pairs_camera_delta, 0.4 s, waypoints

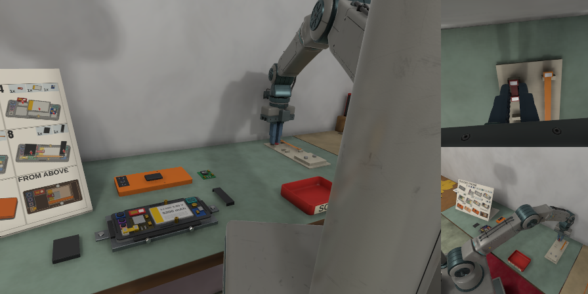R 192 -25 971, -4 94 33, 89 -12 44, 11. Base. Camera 325, 5 -94 -34

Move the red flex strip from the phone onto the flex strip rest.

position x=+0 y=+3 z=+1 rotation rx=+0.1 ry=+0.0 rz=+0.0 grip=-4 | base forward=+0 left=+0 turn_left=+0.0
